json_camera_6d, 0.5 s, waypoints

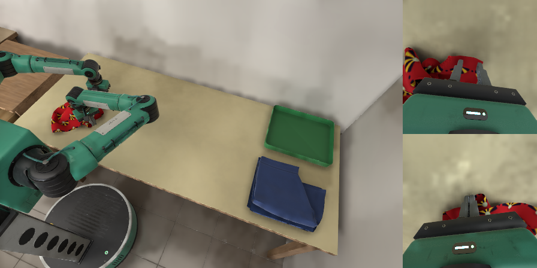R -589 -61 1201, -4 55 83, -78 50 -37, 2. L -568 -216 1288, -3 55 83, 100 10 -2, 34. Base. Camera 1006, 4 -55 -84
{"right": {"position": [-0.589, -0.061, 1.201], "rotation": [0.621, 0.667, -0.412, -0.783, 0.502, -0.367], "gripper": 0.002}, "left": {"position": [-0.568, -0.216, 1.288], "rotation": [0.094, -0.829, 0.551, 0.995, 0.097, -0.023], "gripper": 0.034}, "base": [0.000, 0.000, 0.000]}

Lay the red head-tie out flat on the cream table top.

{"right": {"position": [-0.589, -0.060, 1.204], "rotation": [0.620, 0.666, -0.415, -0.784, 0.502, -0.366], "gripper": 0.000}, "left": {"position": [-0.563, -0.207, 1.298], "rotation": [0.086, -0.834, 0.545, 0.996, 0.088, -0.021], "gripper": 0.034}, "base": [0.000, 0.000, 0.000]}
